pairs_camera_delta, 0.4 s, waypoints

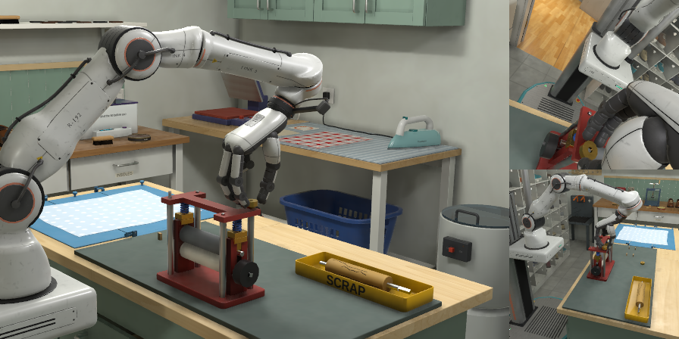R -6 59 1714, -1 97 23, -88 10 -46, 27, tips 21 42 176, 34 89 177, 8 91 177, -15 61 79, -31 60 72. Base. Camera 660, 1 -98 -21

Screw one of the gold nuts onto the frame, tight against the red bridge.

position x=-1 y=+0 z=+0 rotation rx=+0.1 ry=-47.9 rz=-10.9 grip=+11 thumb thumb_x=+0 thumb_y=-5 thumb_z=+0 index index_x=+0 index_y=+5 index_z=+0 middle middle_x=+1 middle_y=+5 middle_z=+0 ring ring_x=+0 ring_y=-3 ring_z=+11 little little_x=+1 little_y=-3 little_z=+7 | base forward=+0 left=+0 turn_left=+0.0
